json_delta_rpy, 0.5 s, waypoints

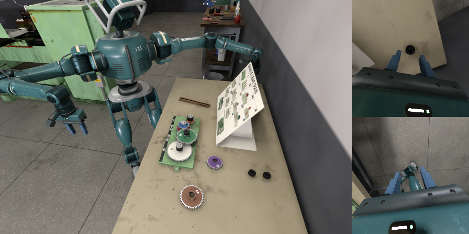R 310 -330 111, 0 0 -100, -52 -85 0, 50. L 285 750 56, 0 0 -100, -20 98 0, 48. Base. Camera 1025 -161 687, -68 32 -66, 44 90 -3

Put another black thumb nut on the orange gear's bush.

{"right": {"position": {"x": 0.2, "y": -0.1, "z": -0.1}}, "left": {"position": {"x": 0.1, "y": -0.5, "z": -41.4}}, "base": {"forward": 0.0, "left": 0.1, "turn_left": 0.0}}
